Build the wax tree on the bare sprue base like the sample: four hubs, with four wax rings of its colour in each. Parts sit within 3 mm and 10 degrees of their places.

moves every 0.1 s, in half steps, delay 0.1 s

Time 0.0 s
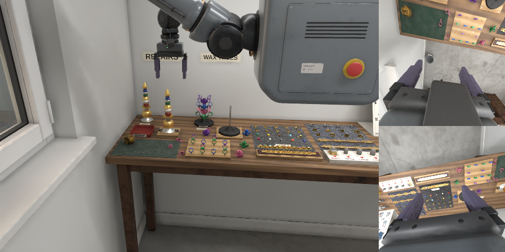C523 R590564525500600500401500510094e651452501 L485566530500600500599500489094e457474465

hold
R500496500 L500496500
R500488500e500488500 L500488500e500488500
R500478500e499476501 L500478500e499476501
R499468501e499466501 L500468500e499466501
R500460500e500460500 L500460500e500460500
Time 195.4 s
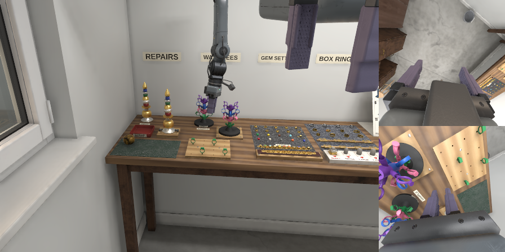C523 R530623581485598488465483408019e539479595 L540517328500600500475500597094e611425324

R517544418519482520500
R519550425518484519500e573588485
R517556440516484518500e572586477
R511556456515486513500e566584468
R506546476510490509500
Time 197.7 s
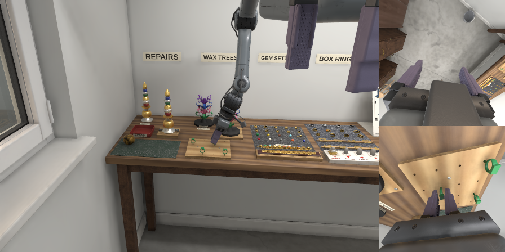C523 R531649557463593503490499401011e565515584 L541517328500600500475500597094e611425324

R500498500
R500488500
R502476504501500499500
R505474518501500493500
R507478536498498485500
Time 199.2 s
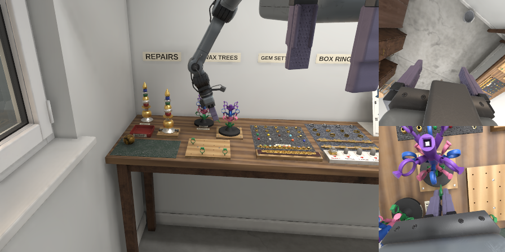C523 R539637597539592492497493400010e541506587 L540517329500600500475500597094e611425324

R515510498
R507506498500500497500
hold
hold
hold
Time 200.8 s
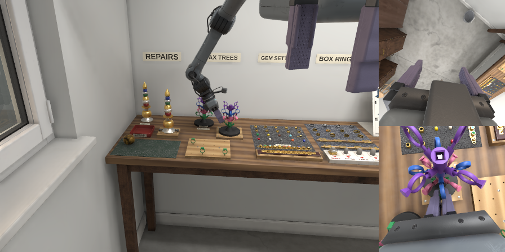C523 R546641598549586487494489401010e539516581 L541517329500600500475500597094e611425324

hold
R501500501
hold
hold
hold
hold
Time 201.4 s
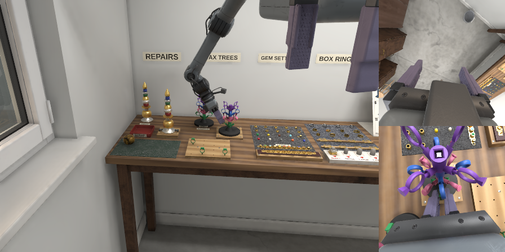C523 R546641597551585487493489401017e538519579 L541517328500600500475500597094e611425324

R483486501502500504500
R465470500502500510504
R451462491505502518500
R448462471507502528500
R442470450507502534500
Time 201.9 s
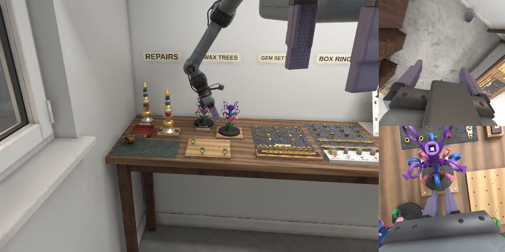C523 R538635596542590490494491401021e540509585 L540517329500600500475500597094e611425324

R433482434507504534500
R431494421506504532500
R432504420506504532500
R438514419506504532500
R442520418504504534500
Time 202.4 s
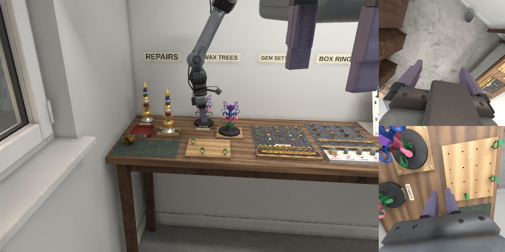C523 R520632577512599496493497400021e542495592 L540517329500600500475500597094e611425324

R451528420506504535500
R463536431506504535500
R476538452506502529500
R489536479504502520500
R493526496502500510500
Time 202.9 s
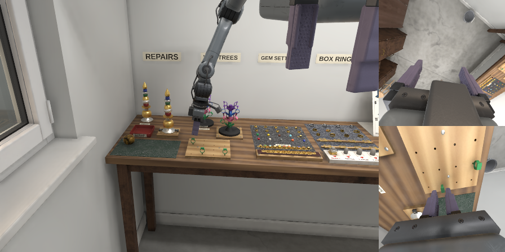C523 R509641559482598501490500401021e549506589 L541517328500600500475500597094e611425324

R497514500
hold
R500502500499500501500
hold
hold
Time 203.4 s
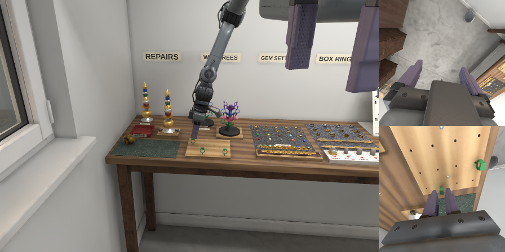C523 R508644559479598501490499401021e551510587 L540517328500600500475500597094e611425324

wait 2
R499514501
R496526502
R494530497
R496524499501500499488
R497514500
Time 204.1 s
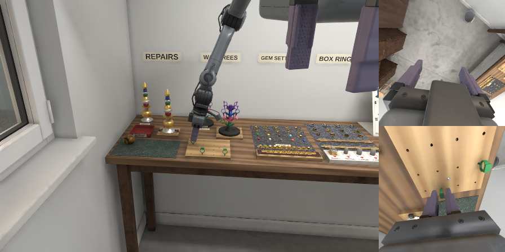C523 R508648559479598501490499401021e552514585 L540517328500600500475500597094e611425324

hold
hold
hold
hold
R500496500
R500486500
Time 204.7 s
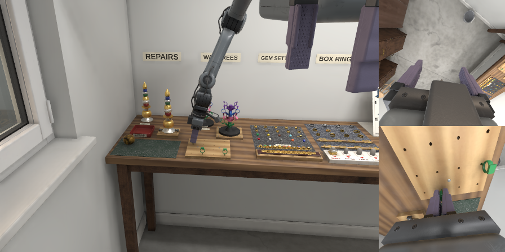C523 R507650559480598502490500401009e552516583 L541517328500600500475500597094e611425324

R500476500503498500500
R503478503508484497500
R509486505517470494500
R522486512524458489500
R538482518528450484500
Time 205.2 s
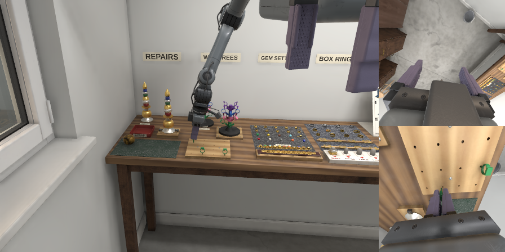C523 R508645560482598506502507400009e550512586 L540517328500600500475500597094e611425324

R552480526530448482500
R561478528529448480500
R571476529529448477500
R577476532528448475500
R579476532526450472500
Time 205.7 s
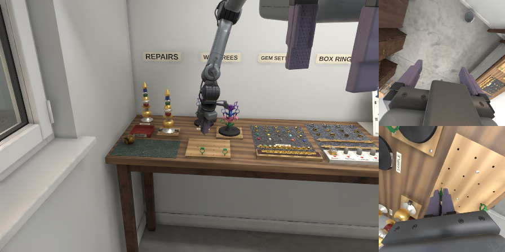C523 R523640567491596526551527418009e547506588 L540517329500600500475500597094e611425324

R578476530524450471500
R574480529523450469500
R571484526522452466500
R562490527521454465500
R552496526519454464500
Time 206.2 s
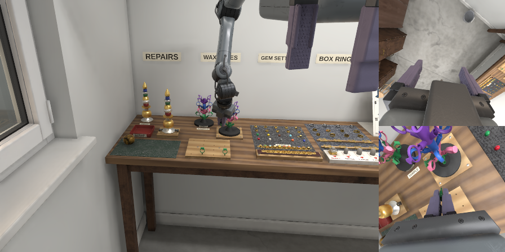C523 R544634575501589546589520459009e547504589 L541517328500600500475500597094e611425324

R541506529518458462500
R527514530515464465500
R514518526512476475500
R505516521506486487500
R502510513503494494500
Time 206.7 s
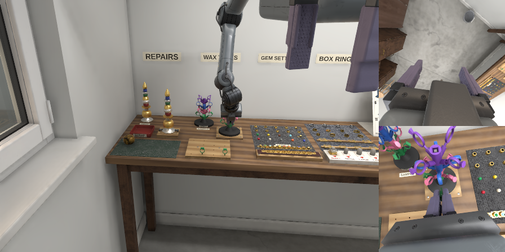C523 R554636582509580560600493495009e548511586 L540517328500600500475500597094e611425324

R502504507
hold
R499502501
hold
hold
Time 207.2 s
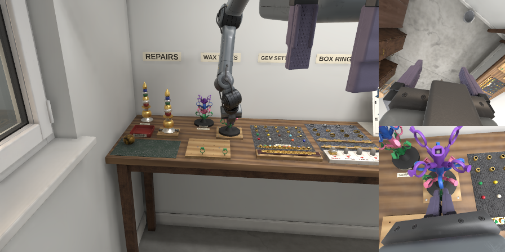C523 R554637584509579561600491497009e548512585 L541517328500600500475500597094e611425324

hold
R500504506503506500500
R499508510506510500500
R499508510503508500500
R500506508
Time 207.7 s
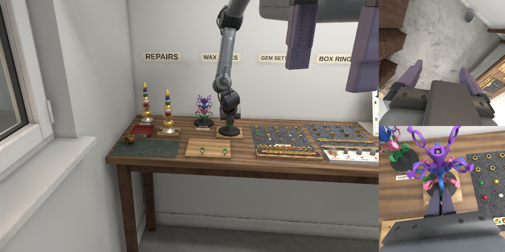C523 R554638585512577562599491493009e549514584 L540517328500600500475500597094e611425324

R502506510
R502508510
R500508508506500500500
R500506506508502500508
R500504503
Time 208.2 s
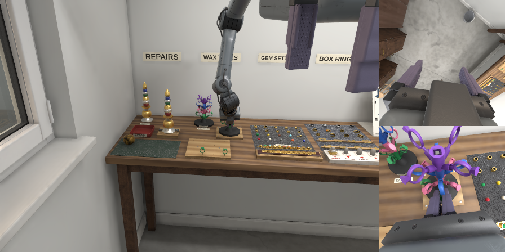C523 R554640588513576564599491491009e549515583 L541517328500600500475500597094e611425324

hold
hold
hold
hold
R498486482498496496500
R494472465494492492504
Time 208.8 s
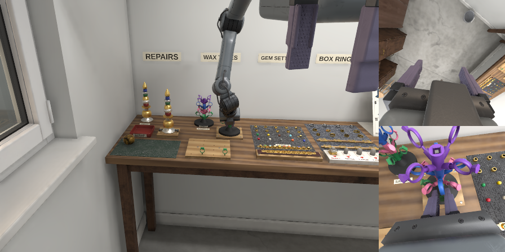C523 R554641588513575565599491491017e550517583 L541517328500600500475500597094e611425324

R486468450485484481500
R480472444476472470500
R470484443470466467500
R465494449467466468500
R458500451467464468500
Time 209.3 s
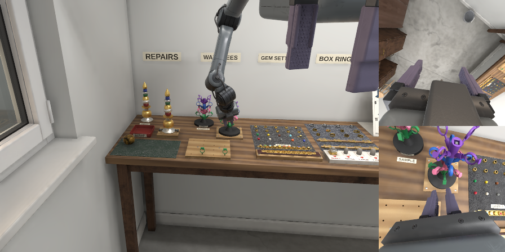C523 R550634575517582554595472514021e546513585 L540517328500600500475500597094e611425324

R454502450467462470500
R451502447465462473500
R449502446463462475500
R445500445465460476500
R446500440464460478500
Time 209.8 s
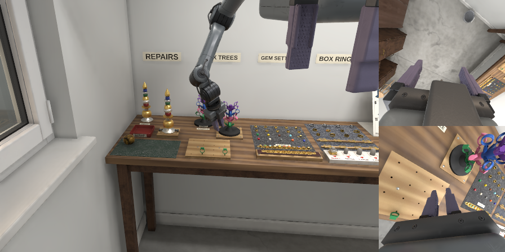C523 R537634561525591533572460557021e539512583 L540517329500600500475500597094e611425324

R445502439462460482500
R443504438461458483500
R446510438461458486500
R450516442463460488500
R464526451464462489500
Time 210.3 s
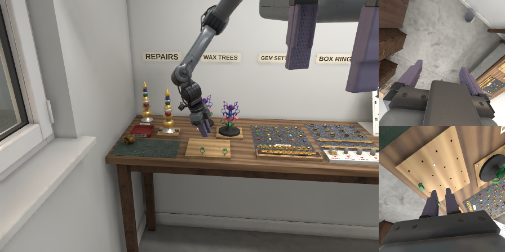C523 R521635544532594510536478590021e531517578 L540517328500600500475500597094e611425324

R474534460467468492500
R492532479479478497500
R502526491487488499500
R504516498
R503506500
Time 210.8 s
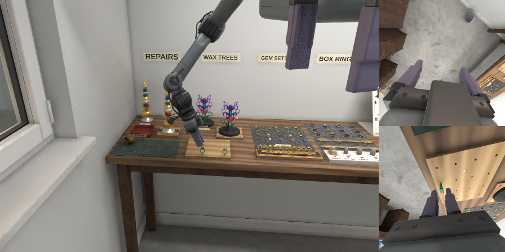C523 R516643535538593496511500599021e527523571 L541517328500600500475500597094e611425324

R501502501
R501502501
hold
hold
hold
R506514500
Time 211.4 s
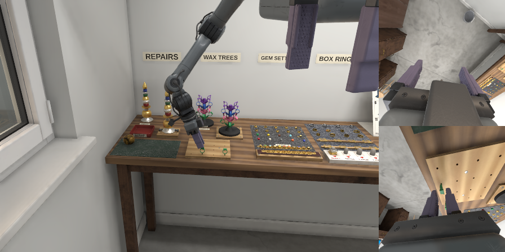C523 R516644535537593495511501599021e527524570 L540517328500600500475500597094e611425324

R508526500
R513526498
R510522498501498501488
hold
R501504499500500500500
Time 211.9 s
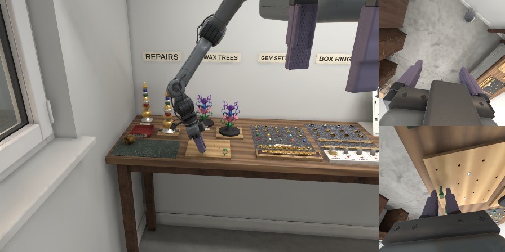C523 R519649535537593496511500599021e528527568 L540517328500600500475500597094e611425324

hold
R500498500
R500486500
R500474503499498501500
R500472521492488503500
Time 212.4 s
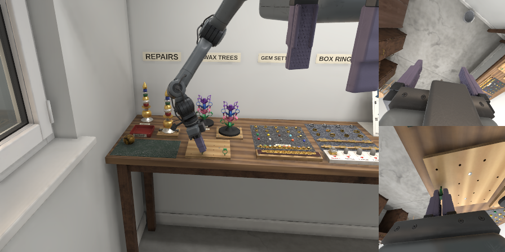C523 R519648535537593496511500599010e528526568 L541517328500600500475500597094e611425324

R501472541485478508500
R502464566482476511500
R503458586483476509500
R502458596486478509500
R505462596486480509500
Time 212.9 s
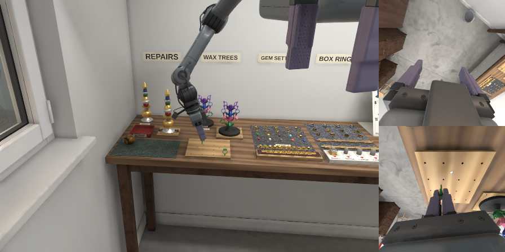C523 R519639549532594491492512599010e531512581 L541517329500600500475500597094e611425324

R508464599488480508500
R509466600488482508500
R512470600489484509500
R516474601490484508500
R522480601490482508500
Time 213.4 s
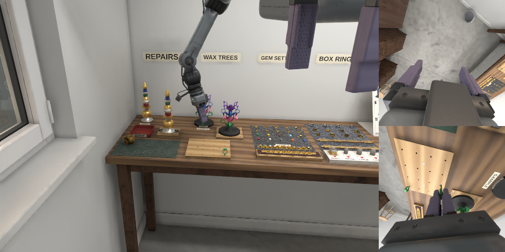C523 R521629576526595485473522594010e534494590 L540517328500600500475500597094e611425324

R526486599489482509500
R536492597489480512500
R546498593488476513500
R558508582484468518500
R567516566481460524500
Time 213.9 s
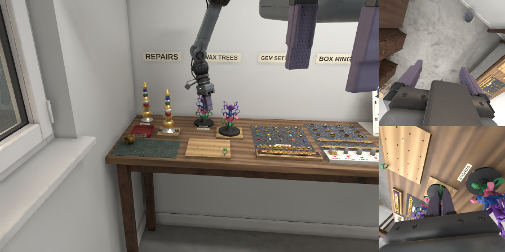C523 R530626603520596480453528584010e537488593 L540517328500600500475500597094e611425324

R570518548480454528500
R564516531480452531500
R555516514482452532500
R545518503483452533500
R537520495485452535500
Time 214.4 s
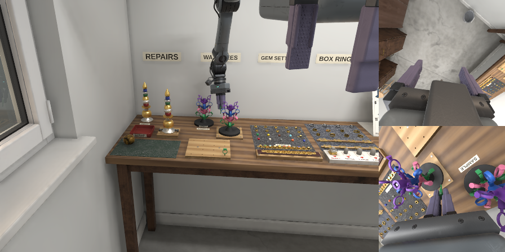C523 R548630615506594467416523550010e546497592 L541517329500600500475500597094e611425324

R532522489486454536500
R525524482488458535500
R519524479489464530500
R510520480494476522500
R505516483498486514500
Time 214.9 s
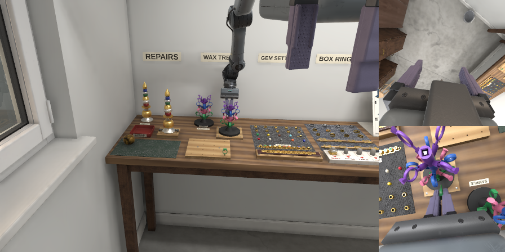C523 R556636612493589455400497509010e560514585 L541517328500600500475500597094e611425324

R500510492
R500506494e504516490
R499502499e501510493
Re500504497
hold
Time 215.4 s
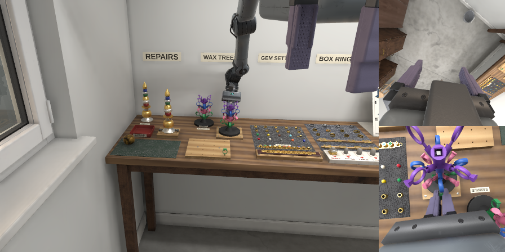C523 R557638609490588454400491503010e562519582 L541517328500600500475500597094e611425324

hold
hold
hold
R503502497499504499500
R503506494496506499500
R502508491
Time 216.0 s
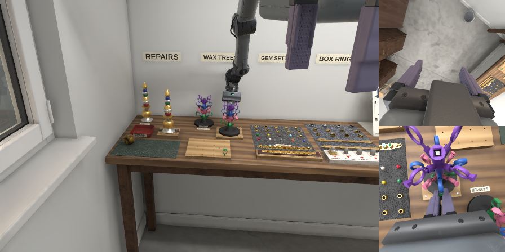C523 R557639609490588453400491505010e563519581 L540517329500600500475500597094e611425324

R500506492
R497506494
R498508493
R500510492496502499500
R500508494493502499507
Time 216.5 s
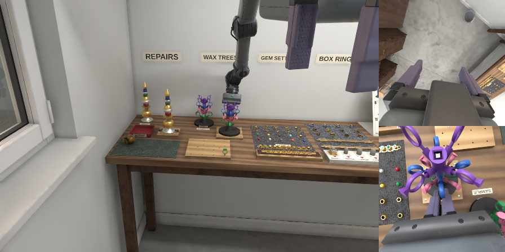C523 R557641606490587452401491506010e563522580 L540517328500600500475500597094e611425324

R500504494494502500500
hold
hold
R500500500
hold
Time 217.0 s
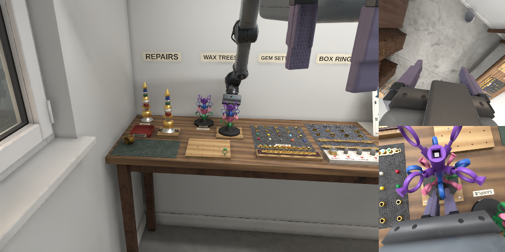C523 R557641606489585449401492507017e564527575 L540517328500600500475500597094e611425324

hold
hold
R498488514501502496500
R493474529502508491504
R473462535506520481500
R459460527507532471500
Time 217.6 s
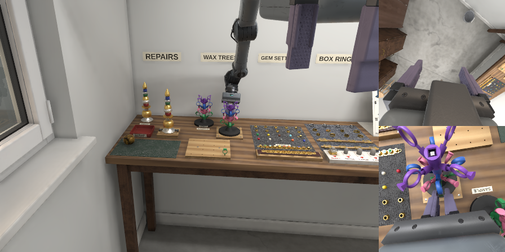C523 R556639609490586450401495510017e563524578 L540517328500600500475500597094e611425324

R451458521512540465500
R452462511515544462500
R453464501515544462500
R458470486515544465500
R460478467518546468500
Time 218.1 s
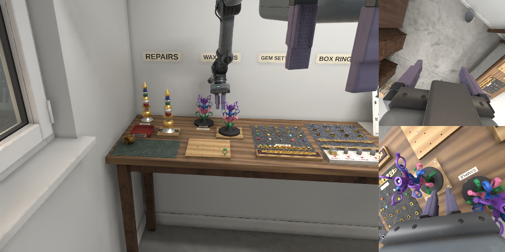C523 R543628613503593462414521546021e544498591 L540517329500600500475500597094e611425324

R464484451521546468500
R468490428520542469500
R476496411520540472500
R487504402517536478500
R494508400516530482500
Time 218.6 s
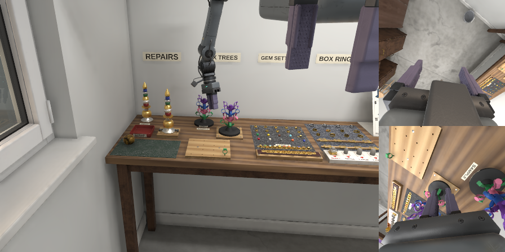C523 R534624598517596476449529581021e536484593 L540517329500600500475500597094e611425324

R502512399513526485500
R504516398512522487500
R508518399514520488500
R509520398512520489500
R514524402512520489500
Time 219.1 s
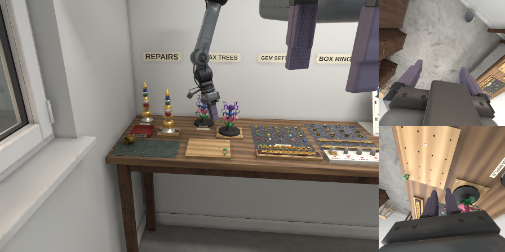C523 R534628570526595484475522594021e534489592 L540517328500600500475500597094e611425324

R512526403514520491500
R515528403514522491500
R515532406515522489500
R517536416515522489500
R516538428517522491500
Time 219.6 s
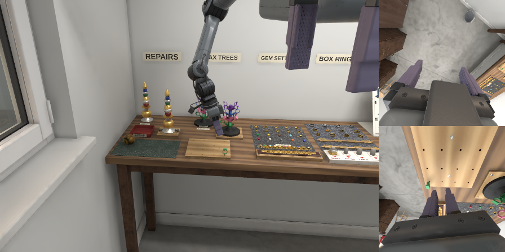C523 R538635543532594491496511599021e532506585 L541517329500600500475500597094e611425324

R515536460514518494500
R509528481508512497500
R508516497
R504508498
hold
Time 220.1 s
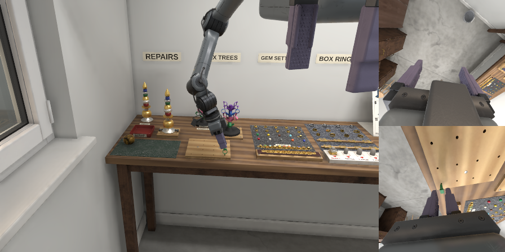C523 R541643533536593496511501599021e532518577 L541517328500600500475500597094e611425324

hold
hold
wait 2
R506514500501500501500
R508526500502502504500
R511526497
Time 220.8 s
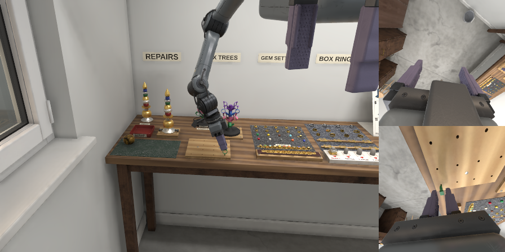C523 R542646533536593496511500599021e532519577 L540517329500600500475500597094e611425324

R508520500
R504512501
hold
hold
R500500500500500500488
hold
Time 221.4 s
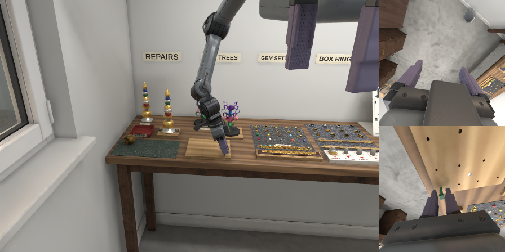C523 R543649532535594496511500599021e533522575 L540517328500600500475500597094e611425324

hold
hold
R500498500
R500486500
R500474503500500503500
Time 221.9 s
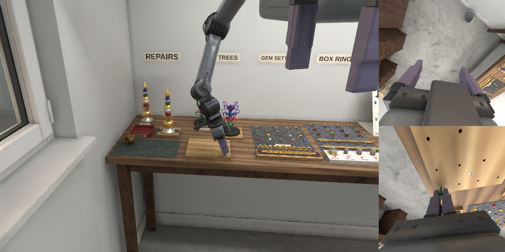C523 R544649532535594496511500599009e533522575 L540517328500600500475500597094e611425324

R505468518501498514500
R516468536503496527500
R534472558504496531500
R546478574504496531500
R556482584504496528500
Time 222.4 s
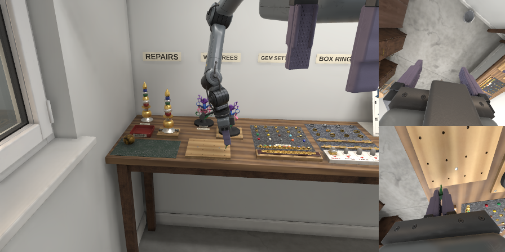C523 R547641540519598498509500600009e538510585 L540517328500600500475500597094e611425324

R561486585504496528500
R562488583503496527500
R562488586504496525500
R558490588504498525500
R554492589504498528500
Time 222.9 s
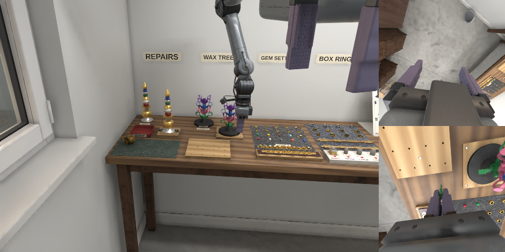C523 R563637563494600503506497600009e546500591 L540517328500600500475500597094e611425324

R543492596506496529500
R529492599507494531500
R503498592507496534500
R484506577506496535500
R475512548506496527500
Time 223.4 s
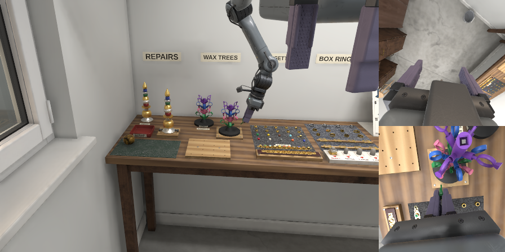C523 R573635588467594507503493600009e559505590 L541517329500600500475500597094e611425324

R477516520504498517500
R482514505
R493506502
R496502502
hold
